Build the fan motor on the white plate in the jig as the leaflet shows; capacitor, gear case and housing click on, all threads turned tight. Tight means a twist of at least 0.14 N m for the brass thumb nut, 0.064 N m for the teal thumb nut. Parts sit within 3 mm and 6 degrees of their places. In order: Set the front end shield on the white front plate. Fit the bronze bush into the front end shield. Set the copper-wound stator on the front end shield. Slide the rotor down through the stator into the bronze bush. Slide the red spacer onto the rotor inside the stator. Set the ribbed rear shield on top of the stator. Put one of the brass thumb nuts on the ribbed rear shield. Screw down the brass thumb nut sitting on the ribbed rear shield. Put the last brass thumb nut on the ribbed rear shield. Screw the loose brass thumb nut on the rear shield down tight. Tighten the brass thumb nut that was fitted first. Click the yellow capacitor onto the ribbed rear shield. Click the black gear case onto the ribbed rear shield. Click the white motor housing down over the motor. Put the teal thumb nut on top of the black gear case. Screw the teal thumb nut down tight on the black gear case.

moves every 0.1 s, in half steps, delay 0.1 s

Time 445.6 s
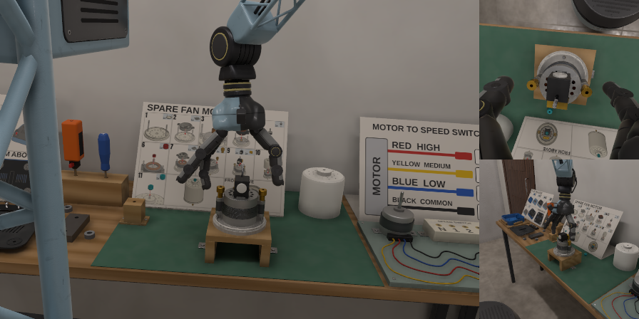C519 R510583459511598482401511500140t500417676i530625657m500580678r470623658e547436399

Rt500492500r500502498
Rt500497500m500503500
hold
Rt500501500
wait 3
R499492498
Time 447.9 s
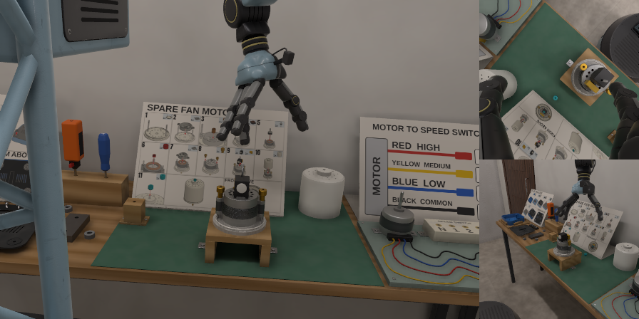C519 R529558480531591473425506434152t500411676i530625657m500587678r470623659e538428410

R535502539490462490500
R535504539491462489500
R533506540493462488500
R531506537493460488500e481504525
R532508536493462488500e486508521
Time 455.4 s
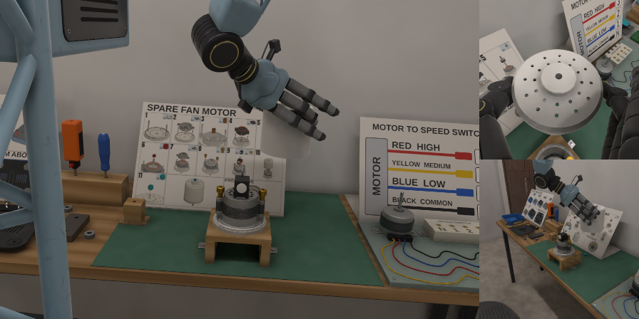C519 R532549481560556558569500428113t500429676i530607671m500565678r470603674e535410403

R420472423500498500500e489480499
R420482423500498500500e492494509
R423504426500498500500e499524521
R432530434e507556535
R458560459e514586545
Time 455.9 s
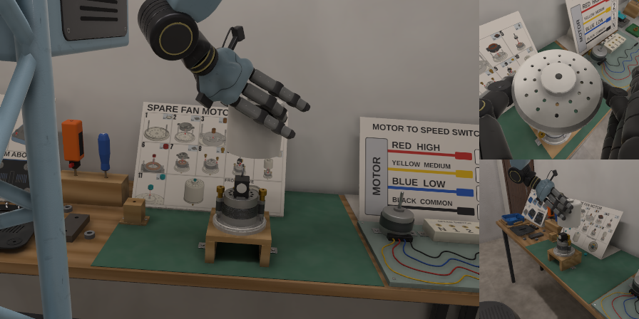C519 R512547461558556559571501429113t500429676i530607671m500565678r470603674e534412405

R483578485e517600542
R497572500e514584532
R500552500e509554521
R498524497e503528510
hold
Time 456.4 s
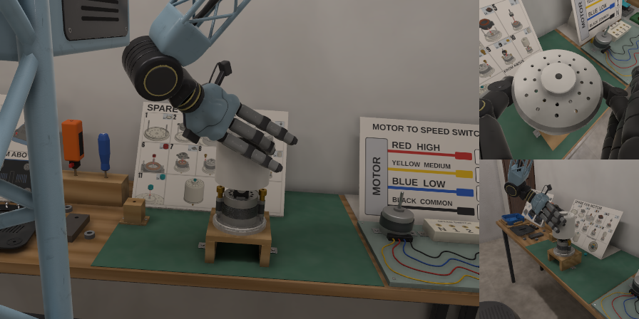C519 R510562459559556559570500429113t500429676i530607671m500565678r470603674e537430413

hold
hold
R498502501
R497504502498498501500
R497506502496498501500
R498506501
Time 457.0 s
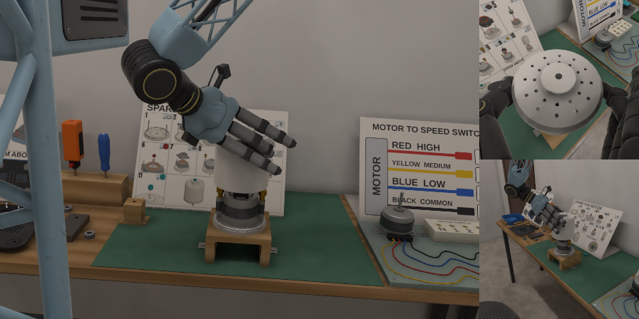C519 R510563459558556559571500429113t500429676i530607671m500565678r470603674e537430413

R498506501
R500508500
R500508500
R500506500
R500504500
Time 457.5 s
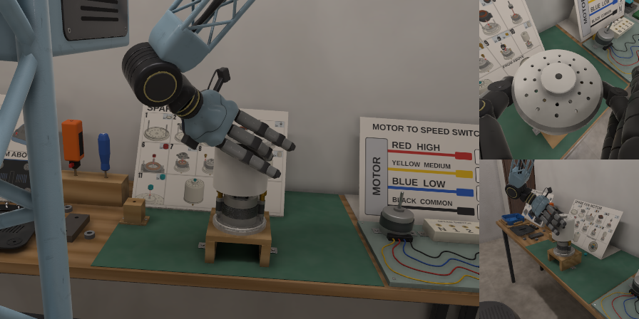C519 R509565459558557558571499430113t500429676i530607671m500565678r470603674e536432414

hold
R500504500
R500504500
R499506498
R499508498e506512498
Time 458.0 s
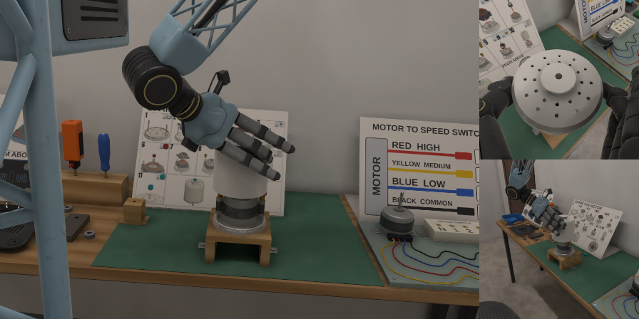C519 R510566460558557558571499430113t500429676i530607671m500565678r470603674e536433415

R499512498
R500514500
R503518500
R504520502
R505522504
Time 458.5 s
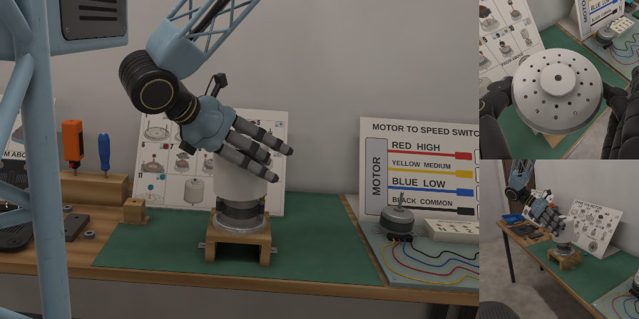C519 R508568459559556558571498429113t500428676i530607671m500564678r470603674e536436416

R508526504e501514502
R509528505e499506506
R509528505e496506508
R501514502501500504500e493496510
R498508497e489498511
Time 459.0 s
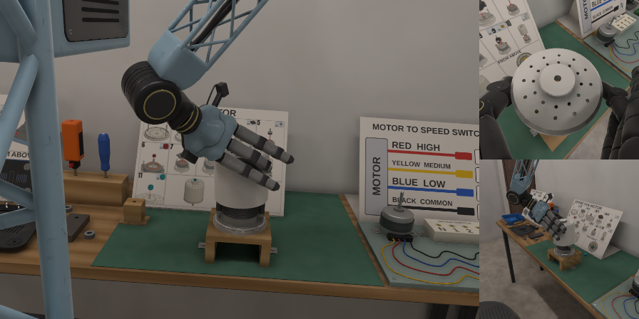C519 R510573460559557558571499429113t500428676i530607671m500564678r470602674e534438419

R499508498e487500513
R500512500e487502515
R499512498e487502515
R497510500e487502515
R498510501e487502515
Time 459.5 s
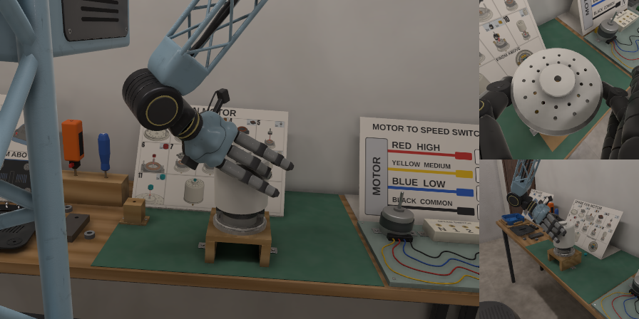C519 R510576459558557558571499429113t500428676i530607671m500564678r470602674e531439423

R500512500e488504514
R499512498e488504514
R497510500e487506513
R498510501e489506511
R498512501e490502513
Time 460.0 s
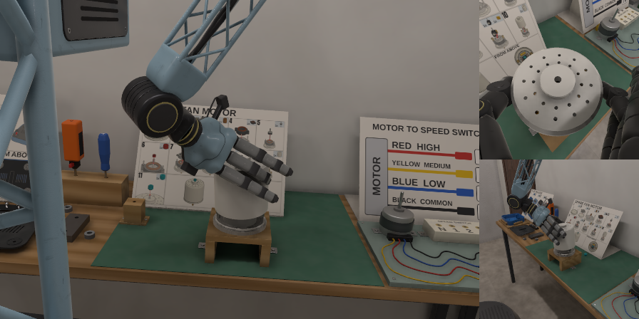C519 R510579459559557558571499429113t500428676i530607671m500564678r470602674e528440427

R497512500e488502514
R497514500e490504513
R499518498e490512510
R499522498e491512512
R499526498e491516512
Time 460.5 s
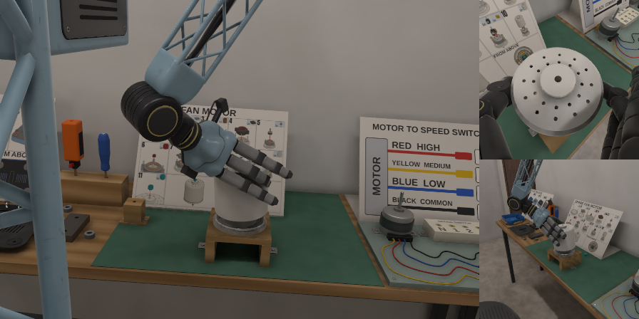C519 R510580460559556558571499429113t500428676i530607671m500564677r470602674e524440430

R501500502500500500500e502498499
R500500500498500501500
hold
hold
hold
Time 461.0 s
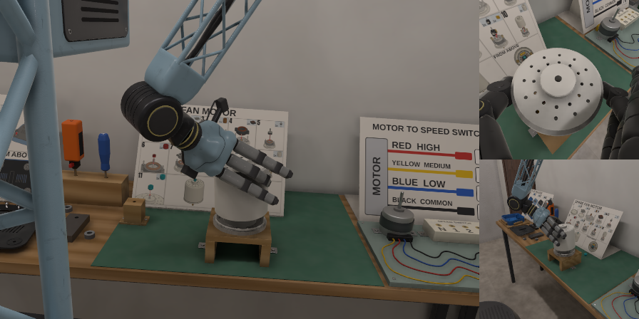C519 R510579460559556558571499429113t500428676i530607671m500564677r470602674e524439430

hold
R496498498497500502500
R496494498
hold
R496496498501500502500
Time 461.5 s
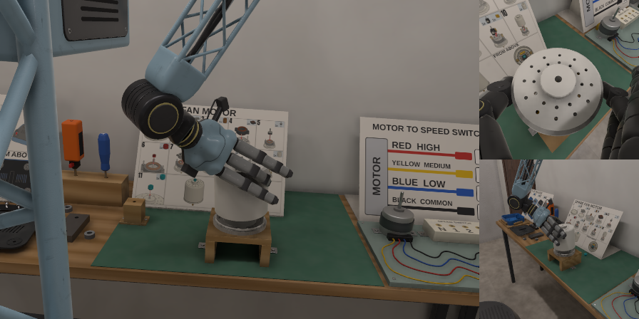C519 R510579460558557557571499429113t500428676i530607671m500565678r470602674e524438430

R497498500
hold
R497498500
R497490500
R497482500
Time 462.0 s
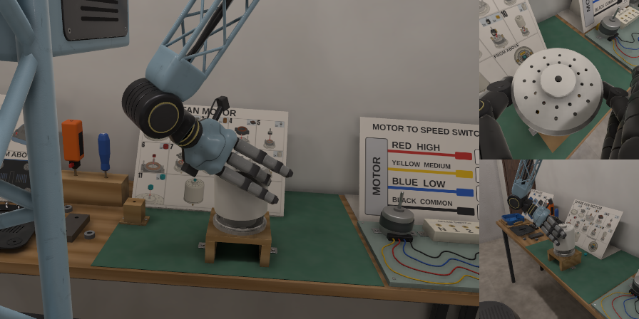C519 R510579460558557558571499429113t500428676i530607671m500565678r470602674e524437430

R496478498
R497476500e501476492
R498476501e501480489
R497476500
R499478498
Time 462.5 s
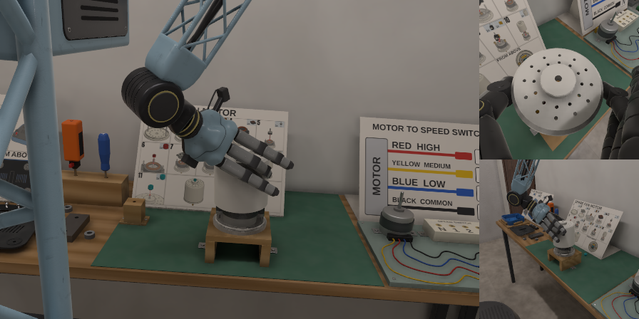C519 R510573459558557558571499429113t500428676i530607671m500565678r470602674e524431428

R500476500
R500478500
R500478500e498480491
R498478501e500480490
R499480498e498480491
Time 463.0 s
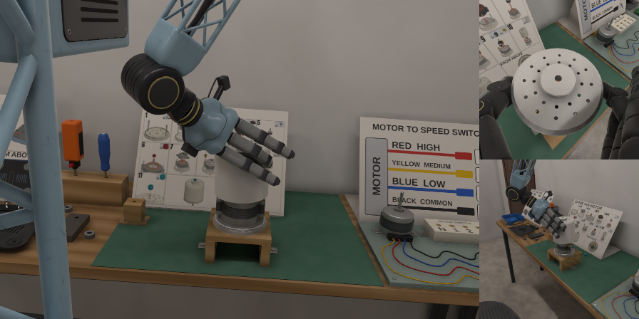C519 R509567460558557558571500429113t500428676i530607671m500564678r470602674e523425426

R499480498e497478492
R500480500e495480494
R500486500e496488495
hold
hold
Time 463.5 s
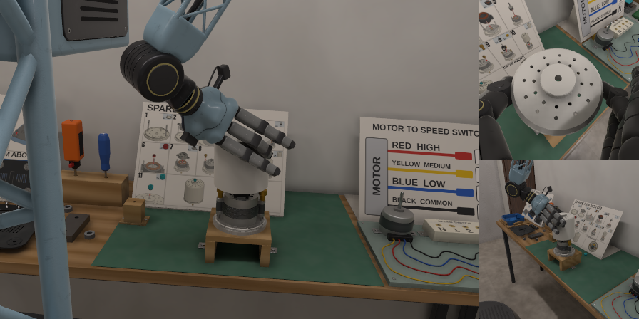C519 R509563459558557558571500429113t500428676i530607671m500564678r470602674e522421425

hold
R501500502498500501500
R503502500494500505500
R503502500492500506500
R503502500495500506500
R501504502496500505500
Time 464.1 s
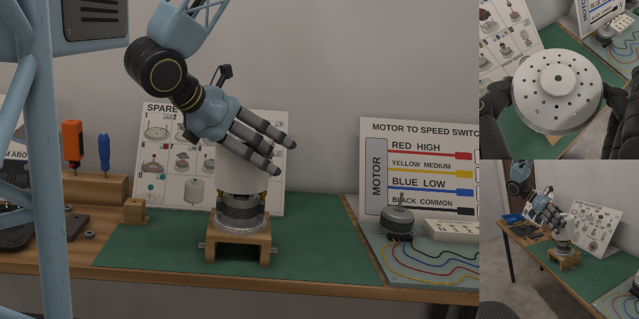C519 R510564459557561556571499429113t500428676i530607671m500564678r470602674e522418423

R501506502
R500506500
R499506498
R500504500
R500504500
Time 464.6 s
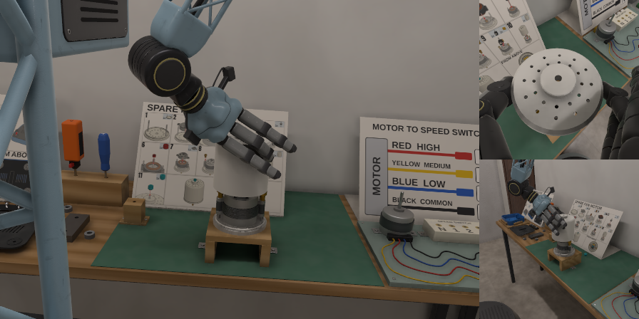C519 R510566460555563555571499429113t500428676i530607671m500564678r470602674e523418423

R500504500
R500506500
R500506500
R499508498e506512501
R500512500e508516501
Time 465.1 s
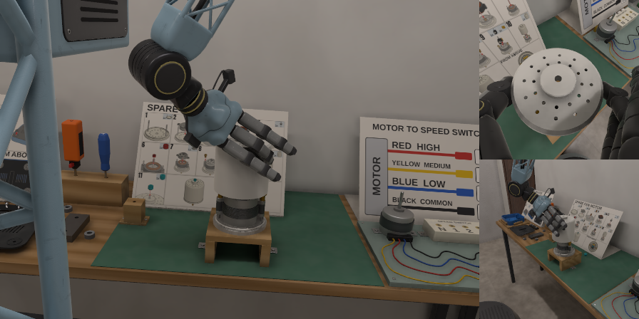C519 R510567460555563555571499429113t500428676i530607671m500564678r470602674e523420424

R501516502e507516502
R504518502e505516504
R504522502e508518501
R505520504e509520498
R500510497e504512499
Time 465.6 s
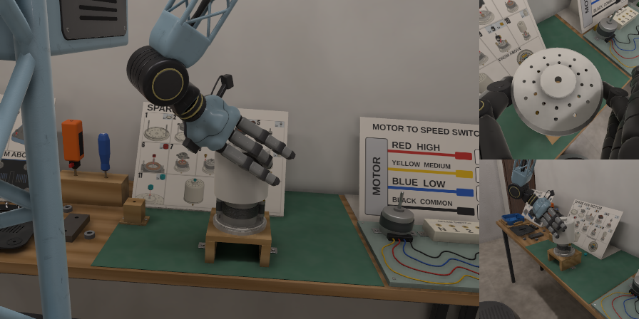C519 R510571460556563555571499429113t500428676i530607671m500564678r470602674e524425425

R498508497e504508502
R497510500e502510503
R500512500e502512503
R499512498e502512503
R497510500e502512503
